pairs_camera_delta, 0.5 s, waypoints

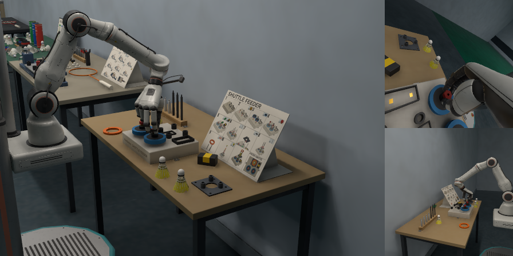R -168 3 2159, 1 94 35, -30 33 -89, 19, tips 21 47 176, 34 86 178, 9 87 177, -14 61 80, -31 59 72. Base. Camera 875, 0 -94 -35

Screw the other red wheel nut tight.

position x=-1 y=+1 z=-1 rotation rx=+0.6 ry=+57.1 rz=+21.8 grip=-14 thumb thumb_x=+3 thumb_y=+28 thumb_z=-10 index index_x=-2 index_y=-12 index_z=-4 middle middle_x=-1 middle_y=-12 middle_z=-5 ring ring_x=+0 ring_y=+0 ring_z=+0 little little_x=+1 little_y=+0 little_z=+0 | base forward=+0 left=+0 turn_left=+0.0
